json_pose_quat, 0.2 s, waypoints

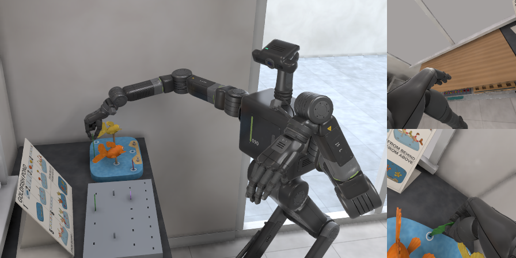R 472 -669 152, 8 -3 -100, 88 -47 8, 0, tips 15 40 124, 17 54 125, 7 45 63, -10 43 56, -22 42 51. L 454 379 483, 0 0 -100, -100 0 0, 96, tips 15 12 123, 21 -106 124, 4 -106 125, -13 -107 122, -28 -104 102. Base. Camera 1133 974 1089, -53 -71 -46, -81 59 3
{"right": {"position": [0.472, -0.669, 0.152], "rotation": [0.032, 0.858, 0.512, 0.025], "gripper": 0.000, "thumb": [0.015, 0.040, 0.124], "index": [0.017, 0.054, 0.125], "middle": [0.007, 0.045, 0.063], "ring": [-0.010, 0.043, 0.056], "little": [-0.022, 0.042, 0.051]}, "left": {"position": [0.454, 0.379, 0.483], "rotation": [0.001, 0.707, -0.707, 0.000], "gripper": 0.096, "thumb": [0.015, 0.012, 0.123], "index": [0.021, -0.106, 0.124], "middle": [0.004, -0.106, 0.125], "ring": [-0.013, -0.107, 0.122], "little": [-0.028, -0.104, 0.102]}, "base": [0.000, 0.000, 0.000]}

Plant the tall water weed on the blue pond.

{"right": {"position": [0.470, -0.669, 0.147], "rotation": [0.036, 0.861, 0.507, 0.026], "thumb": [0.017, 0.050, 0.121], "index": [0.018, 0.043, 0.121], "middle": [0.007, 0.044, 0.063], "little": [-0.021, 0.042, 0.051]}, "left": {"rotation": [0.002, 0.707, -0.707, 0.000]}}
